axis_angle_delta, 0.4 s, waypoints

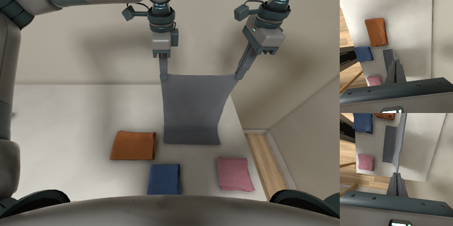R 518 -252 1169, 0 1 -100, 100 0 0, 3. L 518 20 1161, 0 0 -100, 100 0 0, 3. Base. Head 0 55. Camera 127 -1 1489, 57 0 -82, 0 -100 0

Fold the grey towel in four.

right position: 0.2 0.0 0.0; rotation: -0.16 -0.37 -0.92 0.3; gripper: 0.0
left position: 0.2 0.0 -0.2; rotation: -0.16 0.50 -0.85 0.3; gripper: 0.0
base: 0.0 0.0 0.0
head: 0.0 -0.1
